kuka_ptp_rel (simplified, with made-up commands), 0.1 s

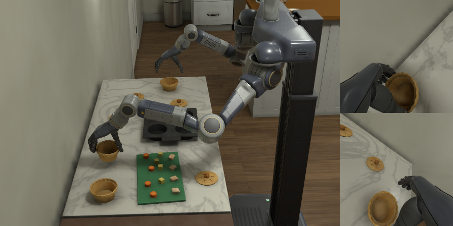R joints 85 51 -68 110 46 -83 13, 452 -390 103, 0 0 -100, 99 -13 0, 96, tips 15 -19 119, 21 113 120, 4 114 122, -13 114 118, -28 111 97. L joints 34 66 -54 55 51 -64 -4, 692 276 80, 1 0 -100, -98 21 -1, 91, tips 15 9 124, 21 -97 125, 4 -97 125, -13 -92 122, -27 -92 108. Torso joints 591. Base. Camera 408 1669 1021, 2 -87 -49, -100 -1 -3

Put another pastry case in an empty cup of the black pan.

L: PTP_REL {A1 0.88, A2 -1.43, A3 -0.68, A4 5.75, A5 -1.62, A6 -2.33, A7 3.19}
L: GRIP(74.6)
L: SET_thumb({thumb_x -0.2, thumb_y -1.5, thumb_z 0.0})
L: SET_index({index_x -0.3, index_y 1.7, index_z 0.1})
L: SET_middle({middle_x 0.0, middle_y 1.4, middle_z 0.0})
L: SET_ring({ring_x 0.0, ring_y 1.6, ring_z 0.0})
L: SET_little({little_x 0.1, little_y 1.5, little_z 0.1})
